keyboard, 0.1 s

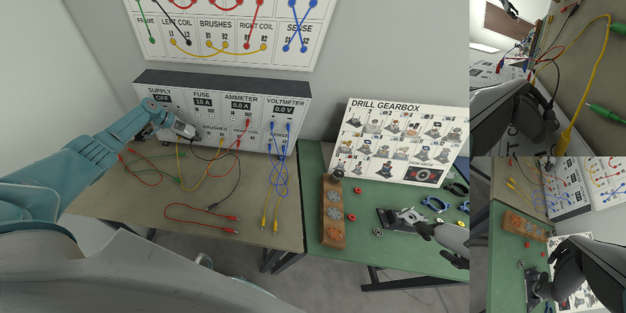R 468 454 105, 35 92 19, -47 0 88, 11, tips 18 28 106, 17 66 108, 6 43 74. L -181 554 558, 14 89 44, -95 0 30, 0, tips 22 -37 104, 19 -57 107, 6 -45 63. Base. Head 21 51. Camera 617, 0 77 64, 100 0 0

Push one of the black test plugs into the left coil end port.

L> d1 r1 w2 e1
